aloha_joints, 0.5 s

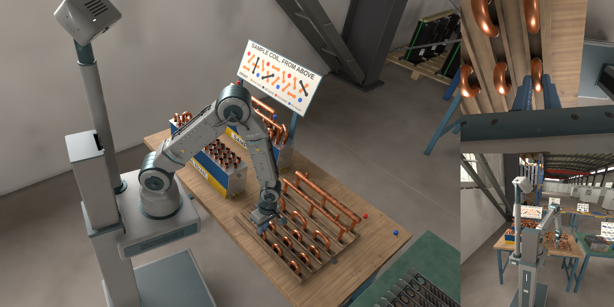R joints 29 35 -4 126 6 20 41, 393 -211 43, -1 0 -100, -98 -20 1, 15. Torso joints 536. Base. Camera -142 -850 1097, 38 67 -64, 89 -45 6
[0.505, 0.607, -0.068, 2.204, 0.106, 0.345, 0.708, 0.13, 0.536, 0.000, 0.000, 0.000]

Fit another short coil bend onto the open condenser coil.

[0.442, 0.438, -0.091, 2.240, 0.077, 0.477, 0.725, 0.00, 0.536, 0.000, 0.000, 0.000]
